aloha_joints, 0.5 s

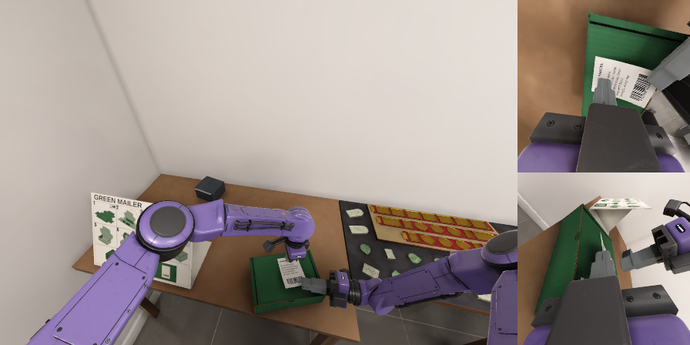R joints 98 51 13 107 -142 69 -87, 373 -168 106, 26 95 -15, 38 4 93, 0. L joints 94 -12 62 69 -55 -76 13, 454 -131 119, 3 1 -100, -100 -8 -3, 0. Torso joints 839. Base. Camera 135 -5 766, 78 -4 -63, -5 -100 0
[1.647, -0.215, 1.079, 1.197, -0.952, -1.334, 0.230, 0.00, 1.709, 0.896, 0.234, 1.868, -2.473, 1.206, -1.524, 0.00, 0.839, 0.000, 0.000, 0.000]

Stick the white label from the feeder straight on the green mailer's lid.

[1.569, -0.240, 1.051, 1.134, -1.004, -1.300, 0.206, 0.00, 1.713, 0.897, 0.232, 1.869, -2.475, 1.206, -1.522, 0.00, 0.838, 0.000, 0.000, 0.000]
